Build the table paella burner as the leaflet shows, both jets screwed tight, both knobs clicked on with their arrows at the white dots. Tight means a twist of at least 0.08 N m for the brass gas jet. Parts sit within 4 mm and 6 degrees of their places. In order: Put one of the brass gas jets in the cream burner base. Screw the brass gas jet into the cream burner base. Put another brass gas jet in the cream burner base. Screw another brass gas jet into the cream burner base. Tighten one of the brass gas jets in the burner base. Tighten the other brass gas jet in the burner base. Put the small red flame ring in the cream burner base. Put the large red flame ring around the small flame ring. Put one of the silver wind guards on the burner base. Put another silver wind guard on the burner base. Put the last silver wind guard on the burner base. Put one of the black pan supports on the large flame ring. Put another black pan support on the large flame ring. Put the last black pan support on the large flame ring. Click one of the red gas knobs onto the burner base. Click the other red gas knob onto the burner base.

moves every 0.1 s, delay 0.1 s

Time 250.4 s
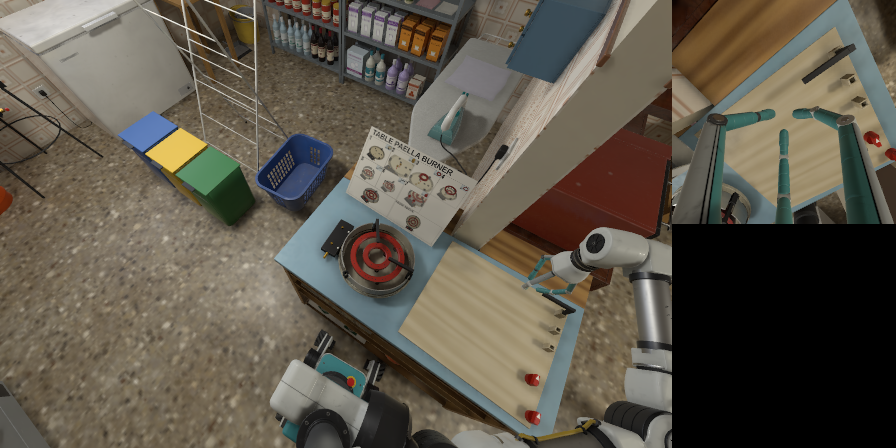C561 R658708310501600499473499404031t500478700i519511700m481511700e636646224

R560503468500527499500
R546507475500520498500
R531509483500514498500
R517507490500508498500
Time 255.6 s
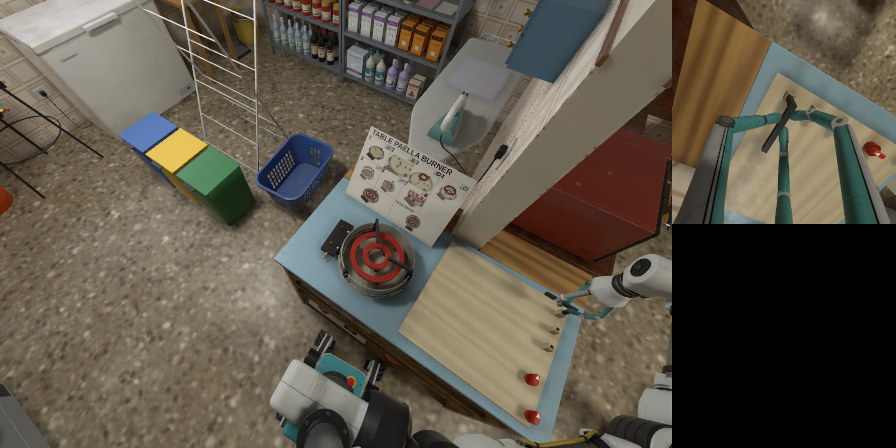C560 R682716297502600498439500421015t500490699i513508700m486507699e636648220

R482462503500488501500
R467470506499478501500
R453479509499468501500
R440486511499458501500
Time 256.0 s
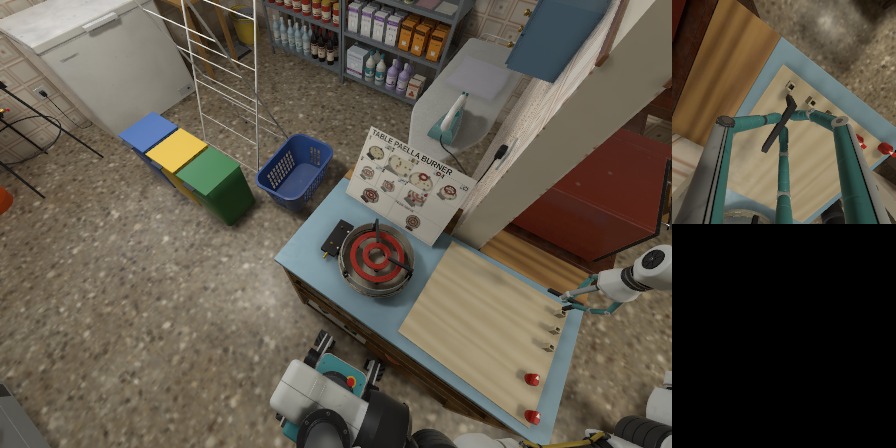C560 R676705299502600498452499412015t500490699i513508700m486507699e636644220

R432490513499452501500
R428491514499449501500
R426491514499447502500
R425491514499447502500e499496508
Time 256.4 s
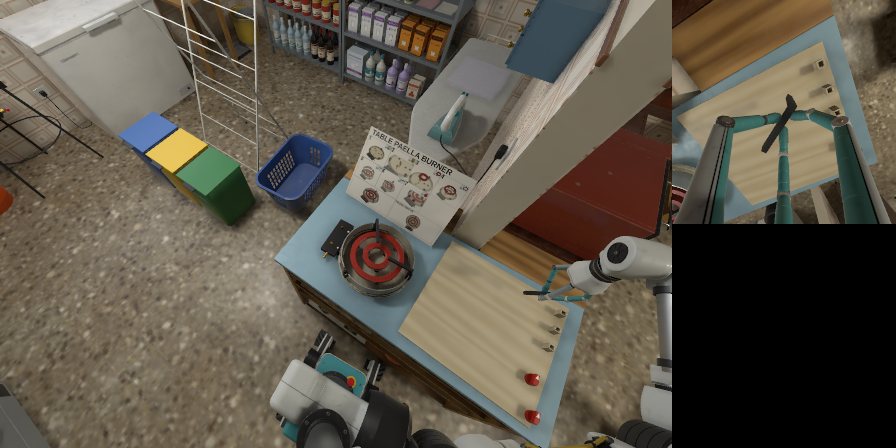C560 R655702303503600498502498400015t500490699i513508700m486507699e636644218

R425491514499447502500
R425491514499447502500
R424492514499447502500
R425492514499447502500
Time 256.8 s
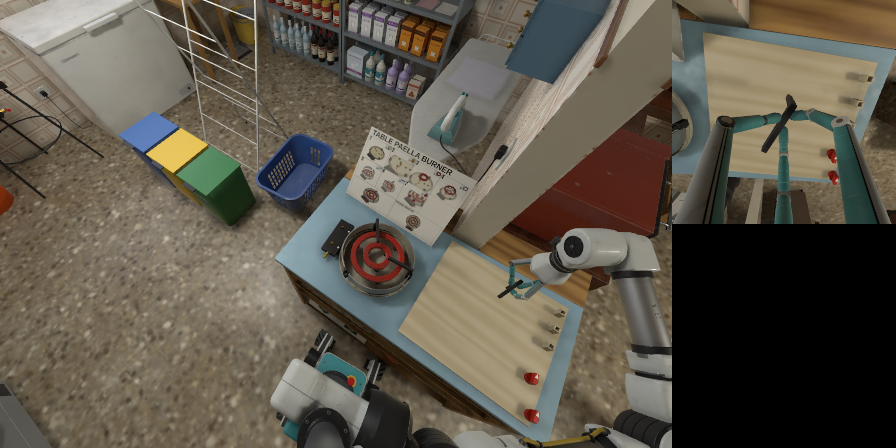C560 R633700309502600498557497418015t500490699i513508700m486507699e636643222

R425492514499447502500
R425491514499447501500e495495530
R425491514500447501500
R425491514500447501500
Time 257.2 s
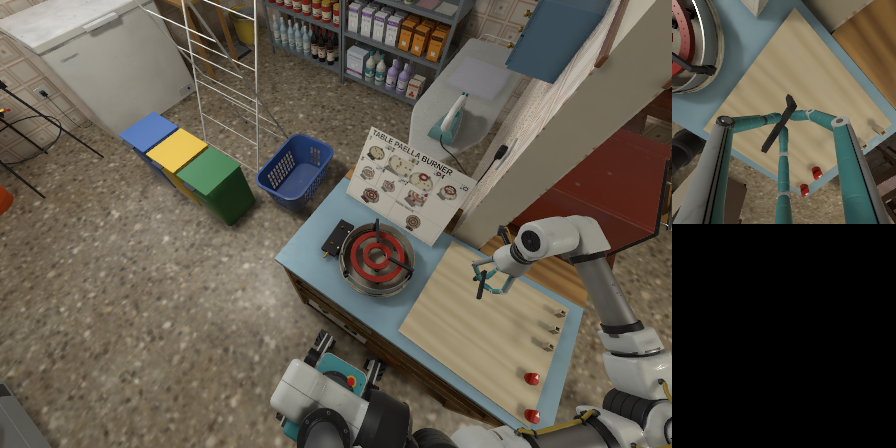C560 R609698314502600498593498464015t500490699i513508700m486507699e635642231

R426491514499447502500
R425491514499447502500
R426492514499447501500
R425492514500447501500e480495546
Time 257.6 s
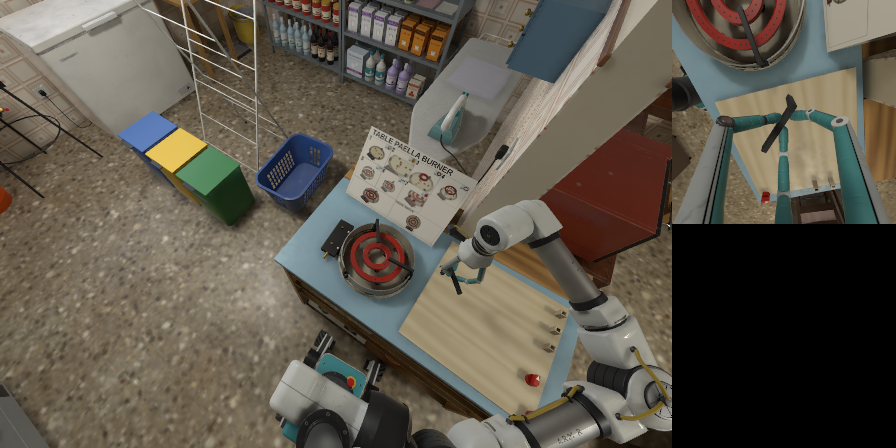C561 R585695318502600499598499522015t500490699i513508700m486507699e631639244

R425492514500447501500e476494548
R425491514500447501500
R425492514500446501500
R426492514500446501500
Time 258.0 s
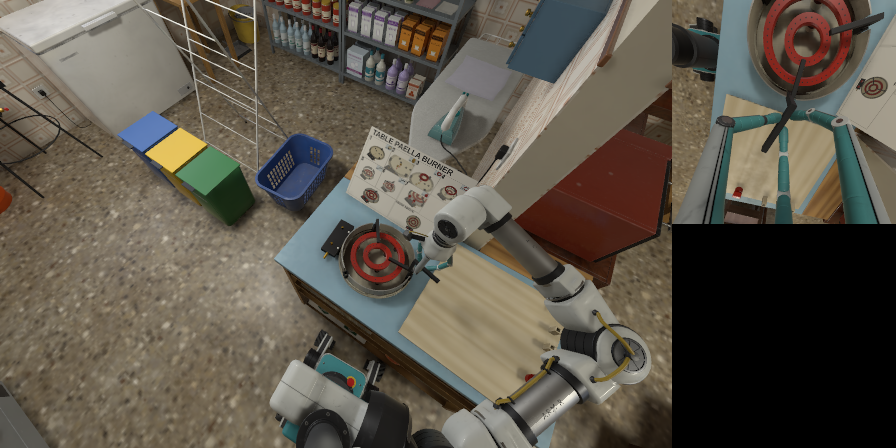C561 R562693323502600499569499573015t500490699i513508700m486507699e624637261

R426492514500447501500
R425492514500447501500e458492546
R425492514500447501500e455483542
R428497513500449501500e455486538
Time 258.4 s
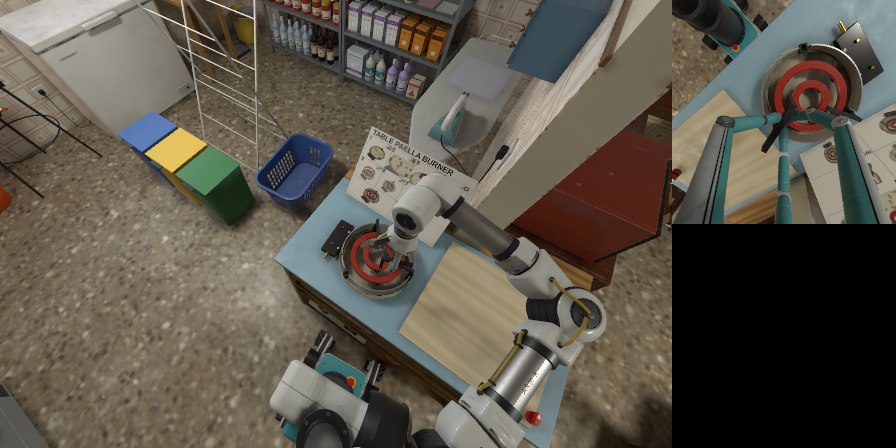C561 R539690328501600500516500599015t500490699i513508700m486507699e612636277

R433504512500452501500e456494535
R445518510500460501500
R458530508500470501500
R473538504501481501500
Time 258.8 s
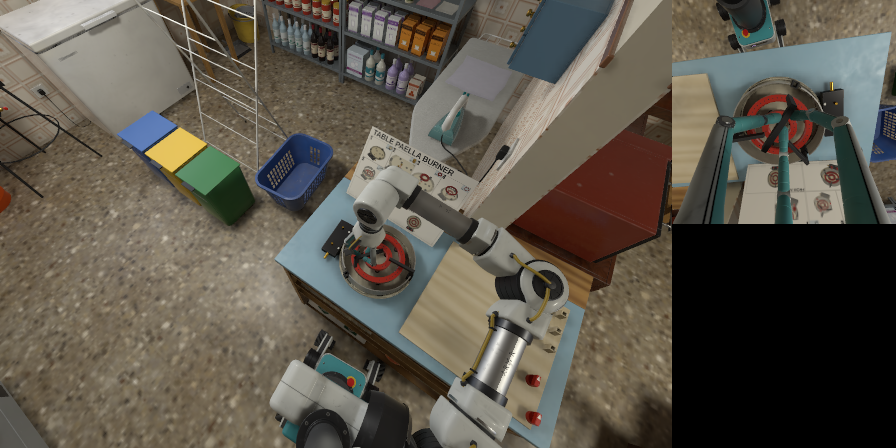C561 R520693332500600499466501594015t500490699i513508700m486507699e598632290

R485540502501490501500
R493534500
R497525499
R498514499
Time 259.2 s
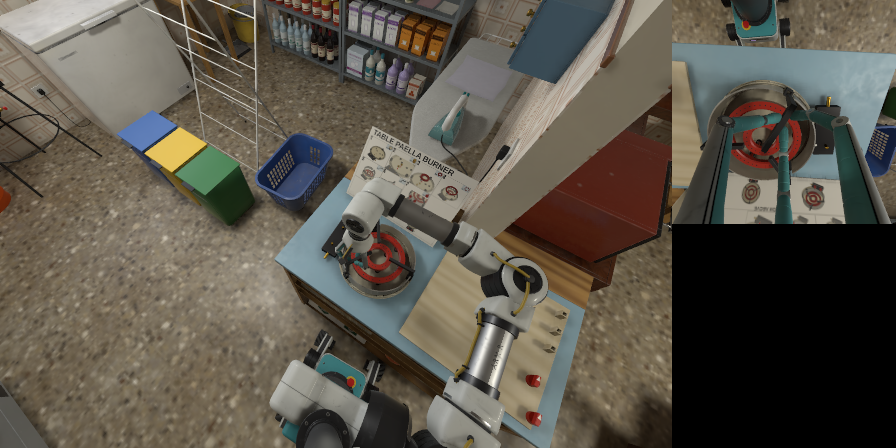C561 R515705333500600500455500589015t500490699i513508700m486507699e594639293

hold
hold
hold
hold
hold
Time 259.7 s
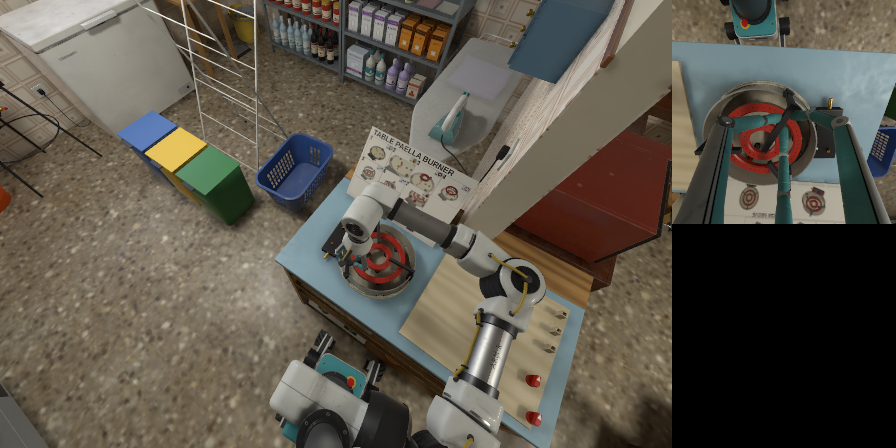C561 R515708333499600500455500589015t500490699i513508700m486507699e594642293

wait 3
R499500499
hold
hold
R499499500
hold
hold
R499499499500499500500
R500500499501498501500
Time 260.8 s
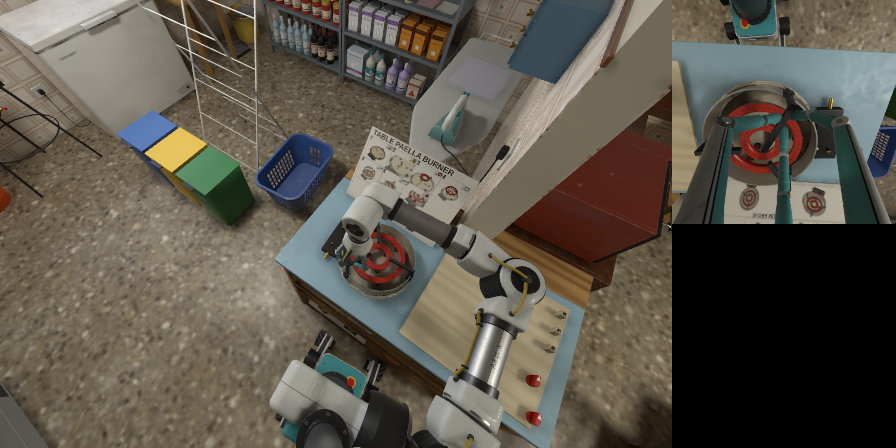C561 R515708333499600500455500589015t500490699i513508700m486507699e594642293

R500502499501497502500
R500504499
R500505499
R499506500
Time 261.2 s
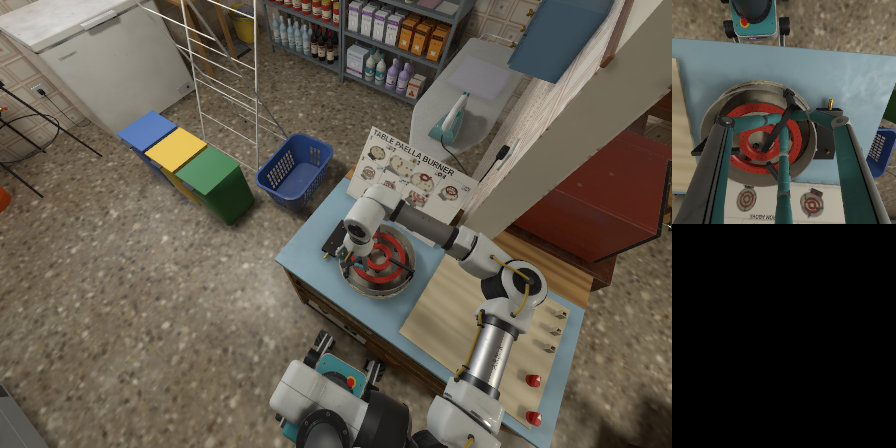C561 R515709333498600501453498588015t500490699i513508700m486507699e596643293

R499506500
R498507500
R498507499
R498507499
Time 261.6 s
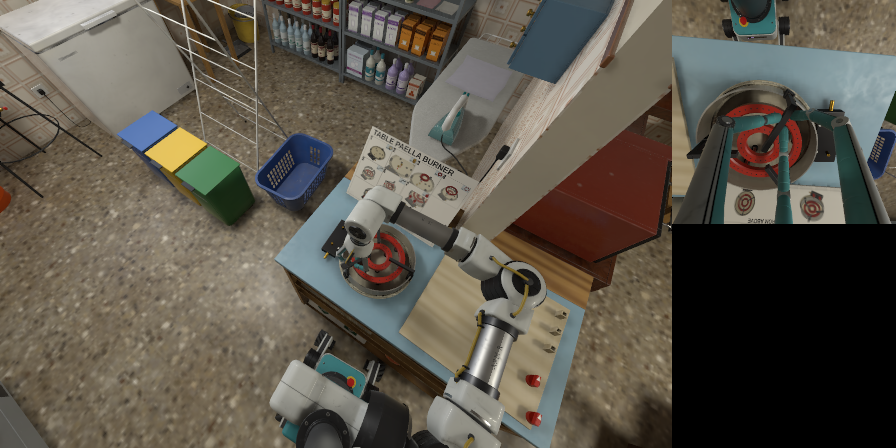C561 R515711333498600501452498588015t500490699i513508700m486507699e596644293

R499507499
R499506499
R499506499
R499506500
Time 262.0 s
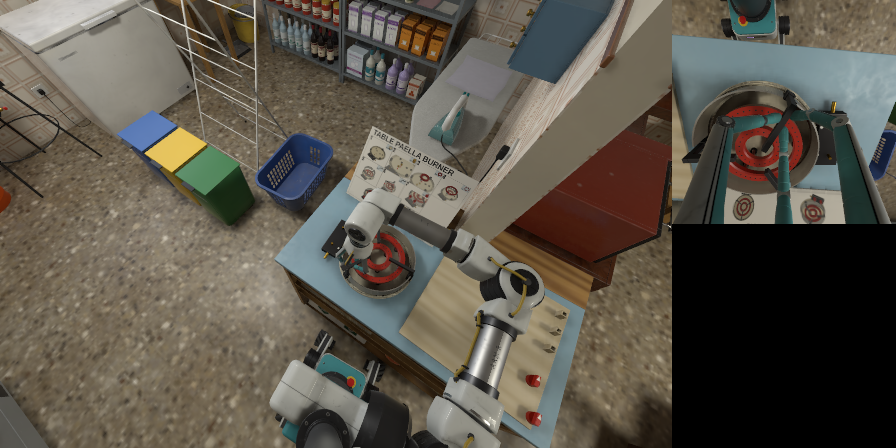C561 R515714333498600501452498588015t500490699i513508700m486507699e596646293

R499507500
R499507500
R499507500
R498505499
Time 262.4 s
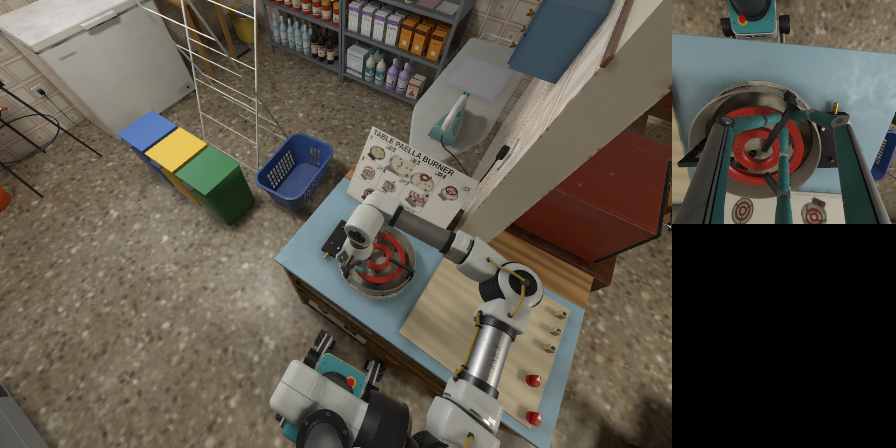C561 R515716333498600501452498588015t500490699i513508700m486507699e596647293

R498504499
hold
hold
hold
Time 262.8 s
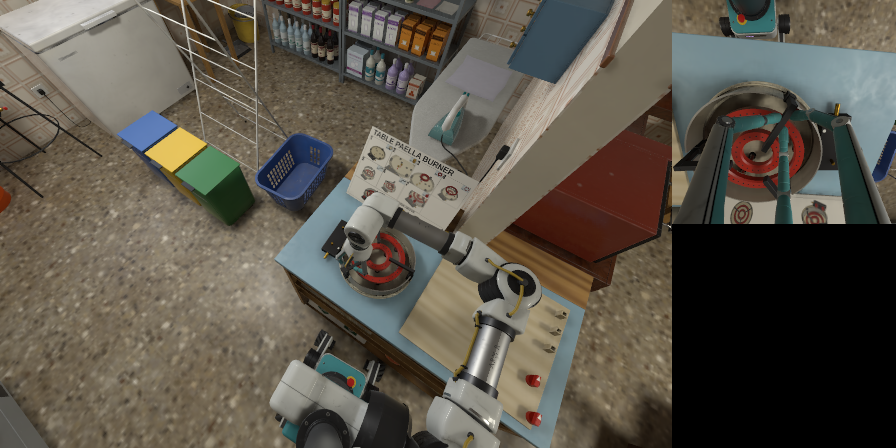C561 R515718333498600501452498588015t500490699i513508700m486507699e596648293

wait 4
R499499500t500506498i500500499m501500500
Rt500501500i500499500m501500500
Rt500499500i501500500m499500500
Rt500498500i501499500m498499500
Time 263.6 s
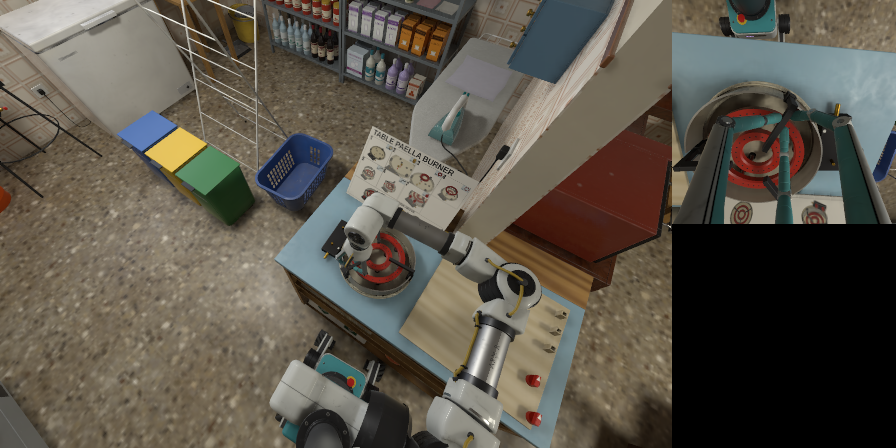C561 R515718333498600501452498588016t500490699i514509700m486509700e596648293

Rt500498500i502500500m497500500
Rt500498500i503501500m497501500
Rt500490500i507503500m493504500
Rt500487500i509505499m491505499
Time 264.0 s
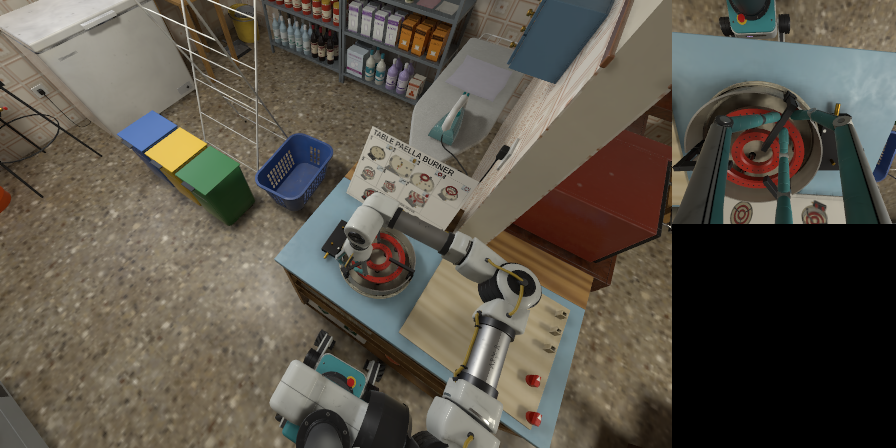C561 R515718333498600501452498588021t500487699i515509700m483509700e596648293

Rm494504500
Ri504502500m498502500
Rt500498500i501500500
hold
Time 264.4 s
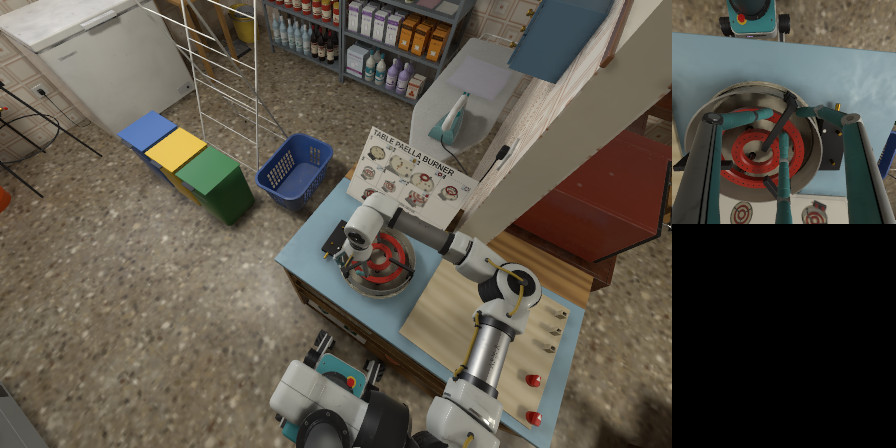C561 R515718333498600501452498588042t500473699i524514700m476514699e596648293

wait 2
R499497499
R499492499
R502485499500501500500
R507478498500504500500
R518477495500511500500
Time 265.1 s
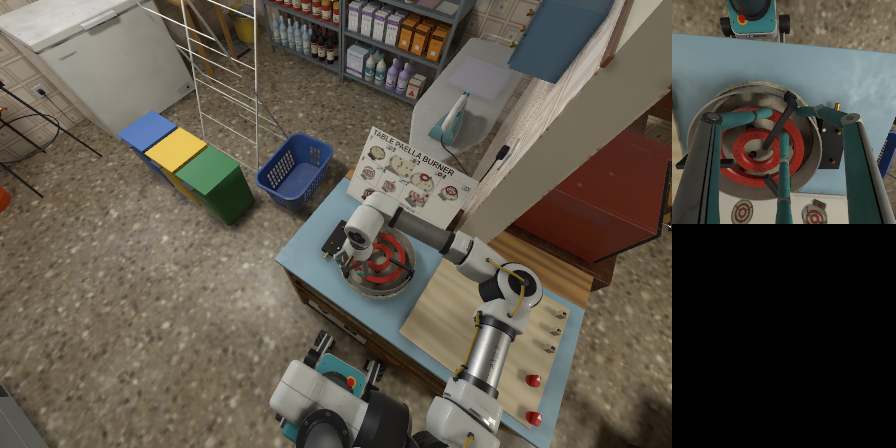C561 R515717333498600501453498588042t500473699i524514699m476514699e596647292

R533483491500520500500
R550492485499531500500
R565498480499540500500
R575501476498546500500e556500444
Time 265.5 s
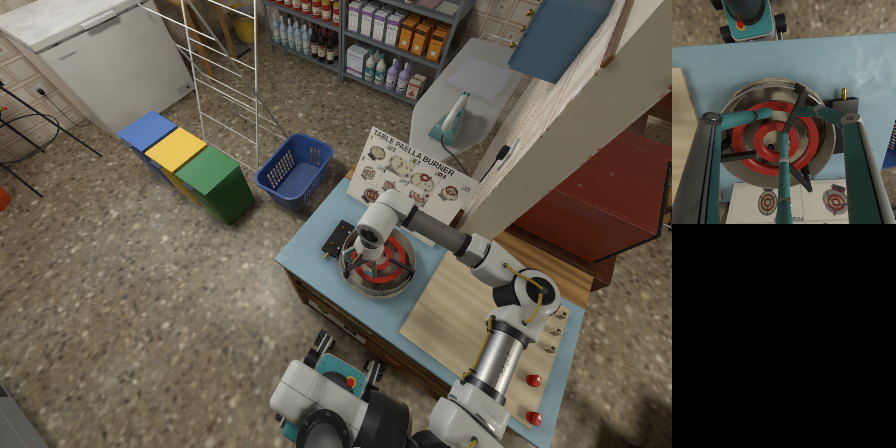C561 R525711331498600501469498595042t500473699i524514699m476514699e604644287

R579503473498550500500
R579504470498551500500
R578504468498552500500
R577504465498551499500
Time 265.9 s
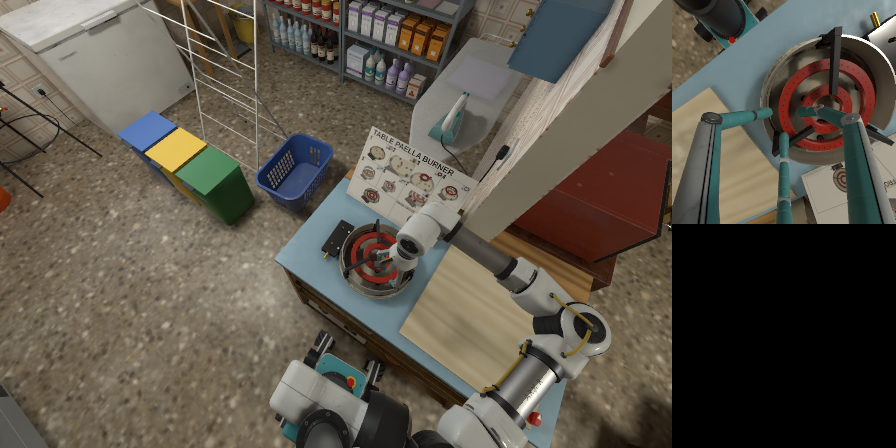C561 R549712322497600501522499598042t500473699i524514699m476514699e621645268

R576503463498551499500
R574503461499551499500e530501420
R572503459499552499500
R571504457499552499500
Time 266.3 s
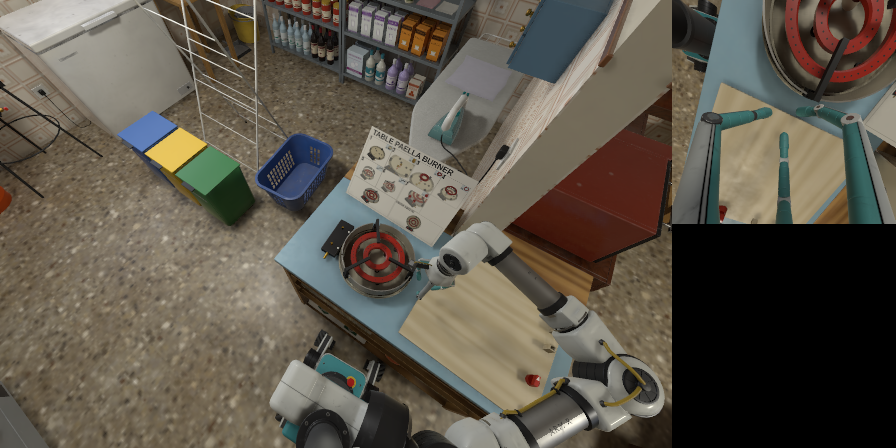C561 R573713311498600501571501570042t500473699i524514699m476514699e633646243

R569504455498552500500
R568504453498551500500
R567503451499551500500
R566503448499551499500
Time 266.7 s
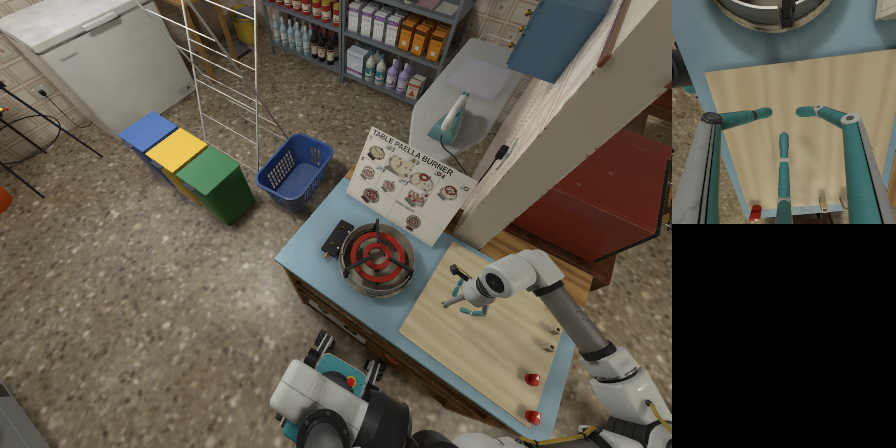C561 R596715298498600501598502520042t500473699i524514699m476514699e637648218

R565503446499552499500
R563503444499552499500
R561504442499551499500
R560504439499551499500
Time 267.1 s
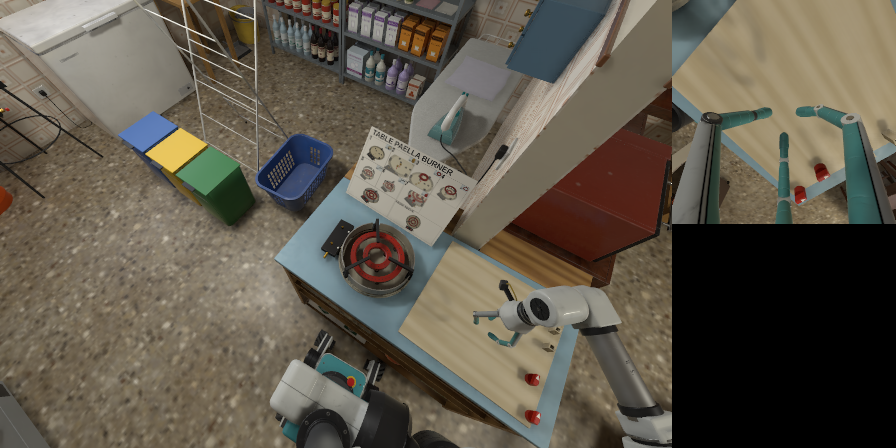C560 R617717281499600501593502464042t500473699i524514699m476514699e635649193

R559503437499551499500
R556504438499550499500
R550506441499546499500
R541509449499539499500
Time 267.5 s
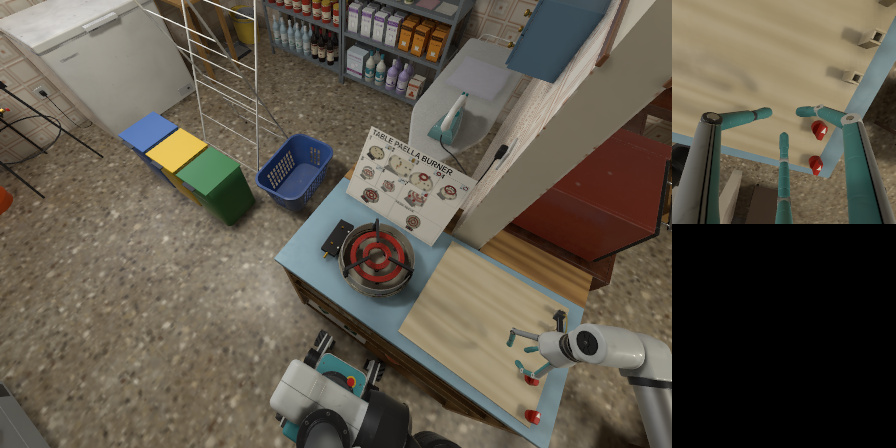C560 R636719262499600501559501419042t500473699i524514699m476514699e627650173

R530512461499529500500
R518511474499519500500e490506482
R509507486
hold
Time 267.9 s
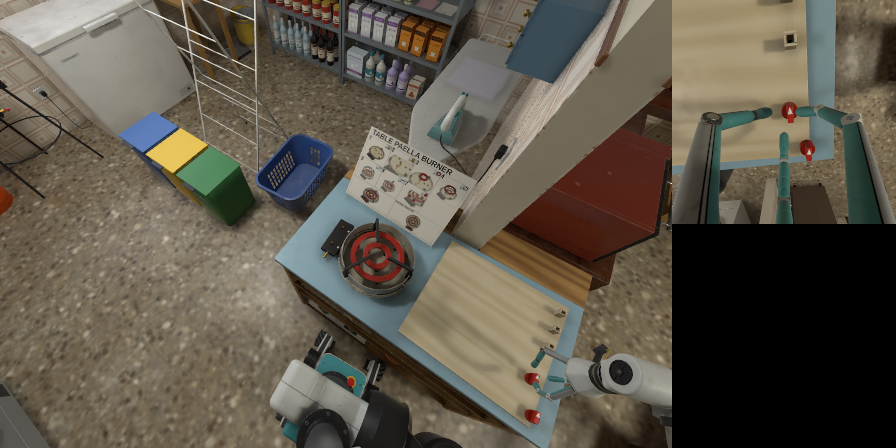C560 R647722248499600500526500403042t500473699i524514699m476514699e621649162

hold
R499499499
hold
hold
hold
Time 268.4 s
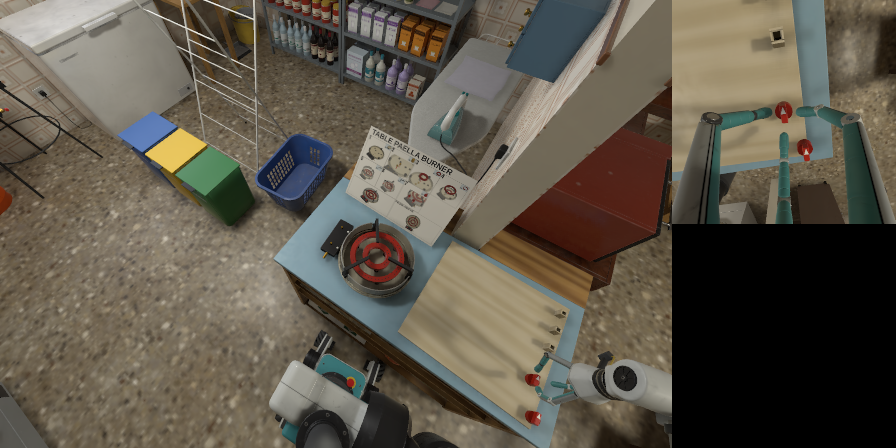C560 R648722245499600500523500403042t500473699i524514699m476514699e620650161

R498501500500501499500
R498505500500503498500
R498512500
R498518500
R498522499
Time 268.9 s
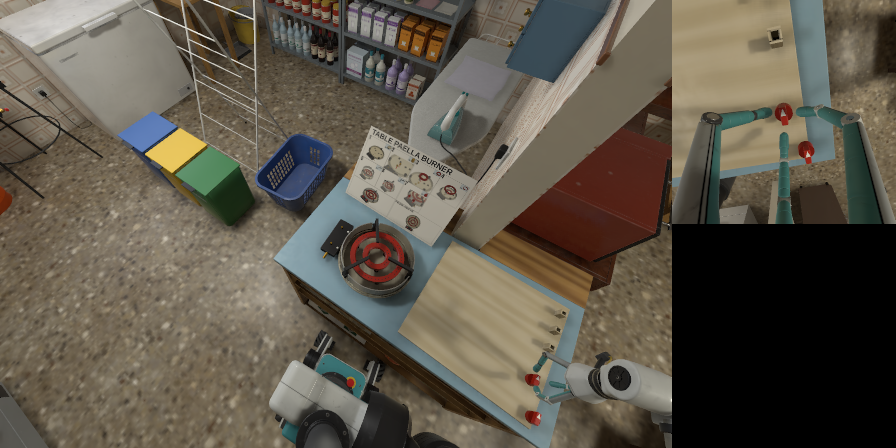C560 R648725246501600500520500402042t500473699i524514699m476514699e620650161

R498523500
R498519500
R498514500
R499507500
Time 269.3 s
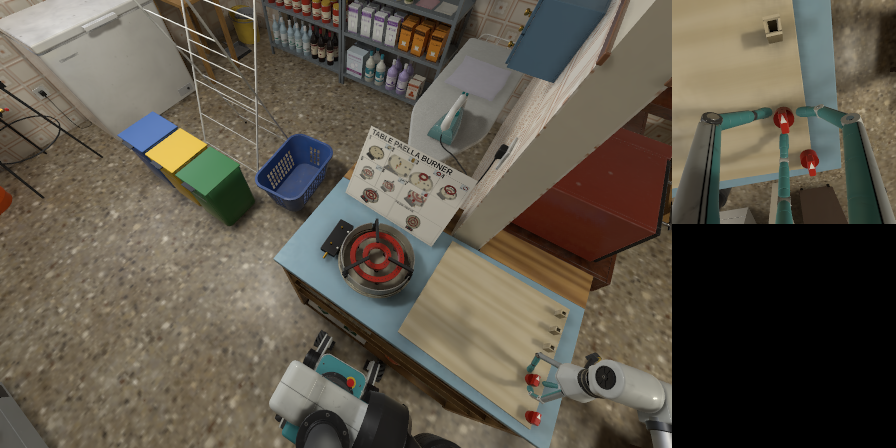C560 R648732246501600500520499402042t500473699i524514699m476514699e620650161

hold
hold
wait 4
Rt500504500i496498500m504497500
hold
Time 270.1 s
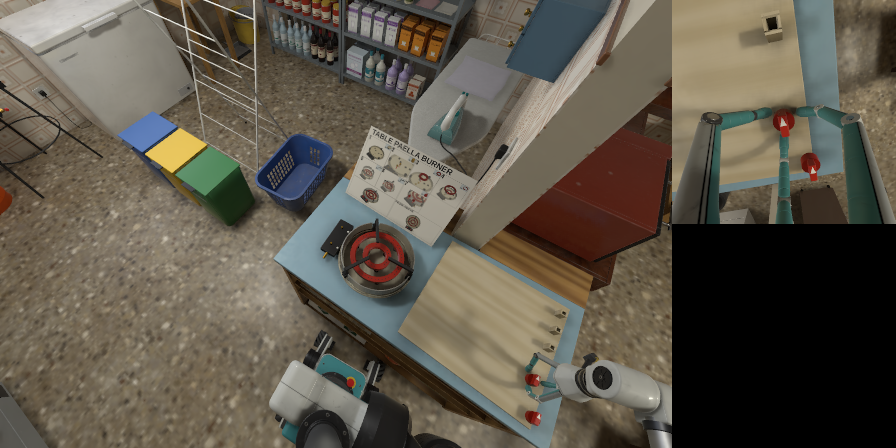C560 R648734246501600500520500402042t500473699i524514699m476514699e621650161

Ri496498500m504497500
Rt500504500i496498500m504498500
Ri496498500m504498500
Rt500504500i496498500m504498500
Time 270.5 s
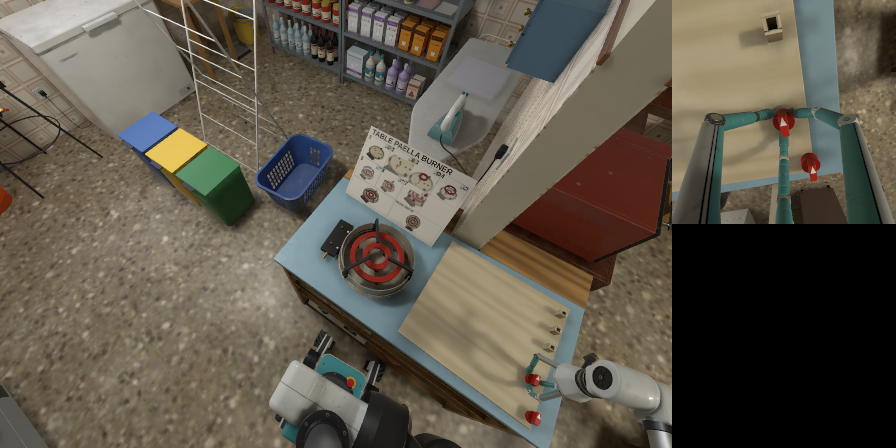C560 R648734246501600500520500402032t500477699i520511699m481511699e621650161

Rt500504499i494497498m506497498
Rt500514496i481489493m519489493
Rt500524491i469482486m531482486
Rt500526490i466480484m534481484
hold
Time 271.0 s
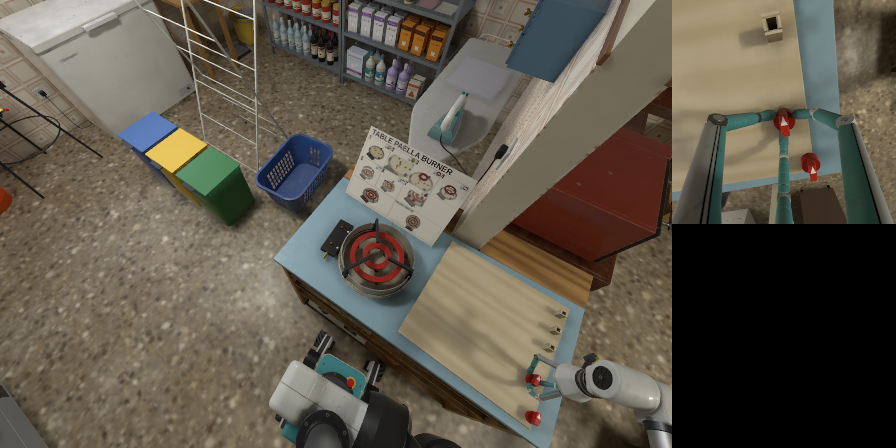C560 R648734246501600500520500402026t500480699i517510699m483509699e621650161

hold
R498493500t500523492
R498486500i466479484
R495473504500501500500
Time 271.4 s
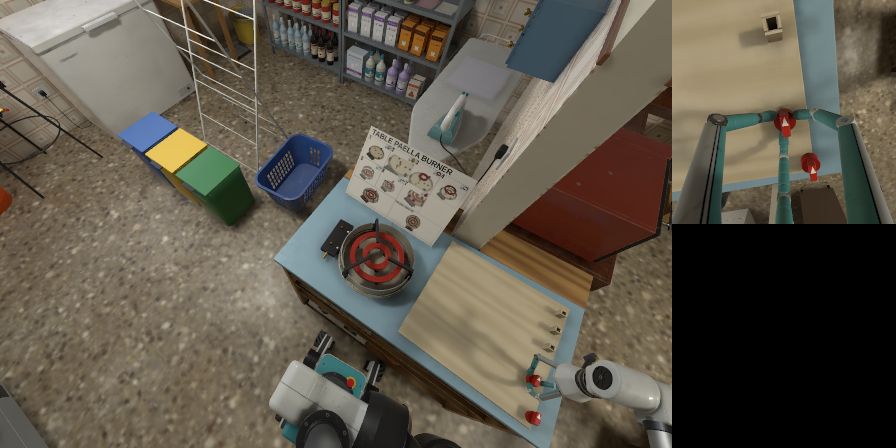C560 R648733245501600500520500402026t500482698i517511699m484509699e620650161

R489461509500503500500
R478452520500506500500
R467448532500510500500m534483484
R454453544500513500500
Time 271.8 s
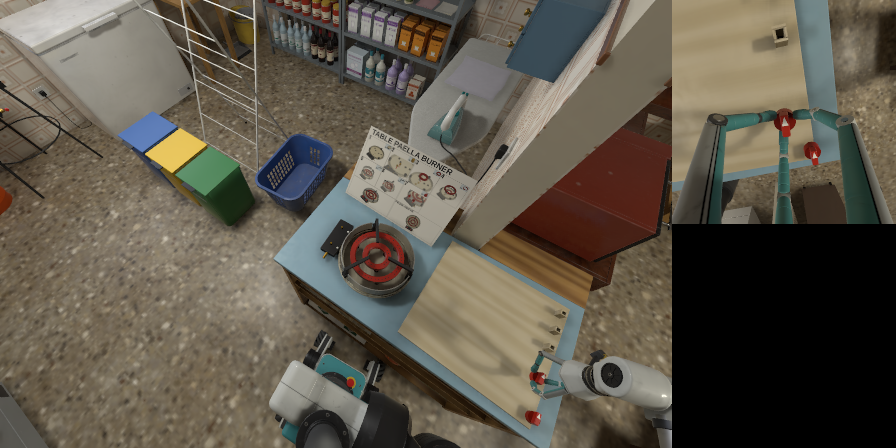C560 R645723248501600500517500401026t500482698i517511699m484509699e621649162

R446463551500516500500
R440476556500518500500e525496554
R438485558500519501500e524494561
R437491558500519501500i466478483e521492566
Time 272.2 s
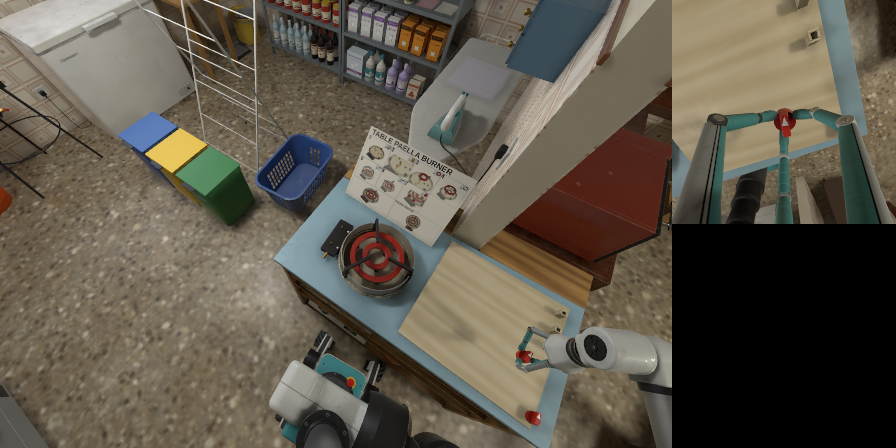C560 R631711264501600500501500400026t500482698i517511699m484509699e628649176

R436494558500519500500e518492570
R436495558500519500500e514492574
R435495558500519500500
R435495557500519501500
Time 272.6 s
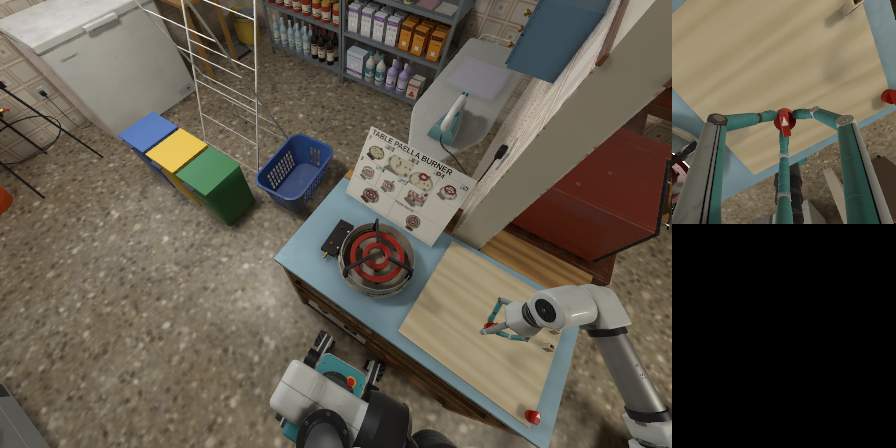C560 R611709283501600500481500402026t500481698i518510699m484509699e635647199

R436495557501519500500
R435495557501519500500
R435496557501519500500e485493581
R434496557501519501500e479492579
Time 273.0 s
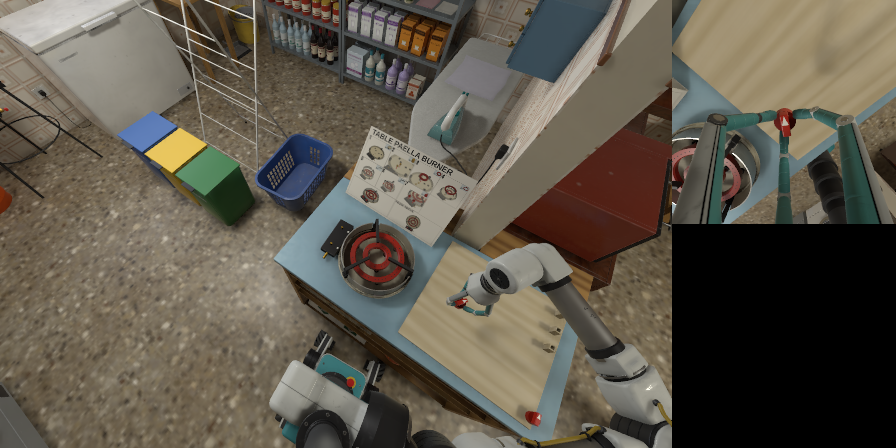C560 R592708301501600499461500408026t500481698i518510699m484509699e636644226

R435496556501519501500
R434495556501519501500
R434495555500519500500
R434495555500519500500i466480483m534484484
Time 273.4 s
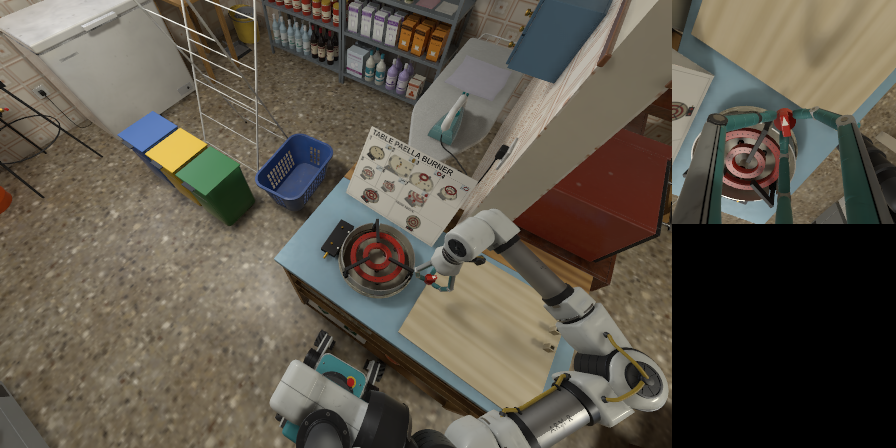C561 R572707320500600499442500418026t500481698i518510699m484509699e628642253

R434495555501518500500
R434496555501518500500
R434496555501519500500
R434496555501519500500
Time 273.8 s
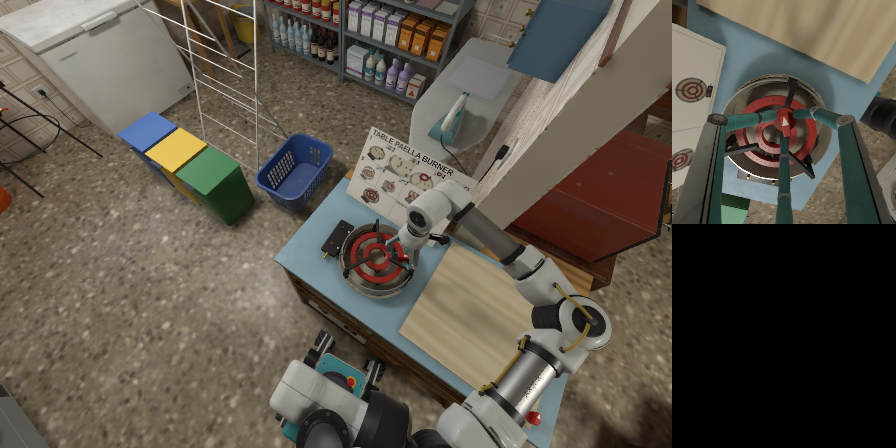C561 R552706338500600499427499432026t500482698i518510699m485510699e614640276

R433495554501519500500
R433495554501519500500
R433496553501518500500
R436501551502518500500
